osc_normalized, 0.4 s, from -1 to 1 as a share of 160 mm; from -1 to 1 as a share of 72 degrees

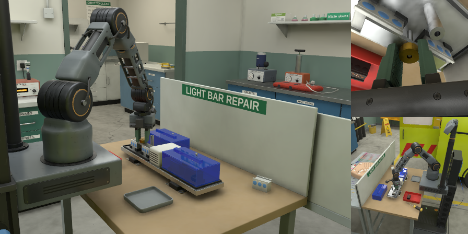R 437 223 95, 0 0 -100, 70 -71 0, 25. Base. Camera -240 -952 513, 57 79 -23, 82 -58 2

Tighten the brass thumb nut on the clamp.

[-0.003, -0.005, -0.002, 0.008, -0.003, -0.672, 0.60, 0.000, 0.000, 0.000]
